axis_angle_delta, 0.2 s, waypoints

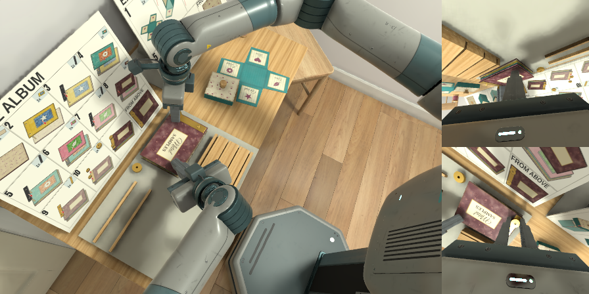R 675 -65 50, -1 0 -100, 49 -87 0, 24. L 586 63 49, 65 -30 -70, 43 90 0, 0. Base. Camera 433 277 732, 11 -42 -90, -86 -50 13

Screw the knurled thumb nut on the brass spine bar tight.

right position: 0.0 0.0 0.0; rotation: -0.01 -0.01 -1.00 32.3; gripper: 0.0
left position: 0.0 0.0 -0.4; rotation: 0.33 0.94 0.04 0.6; gripper: 0.0
base: 0.0 0.0 0.0
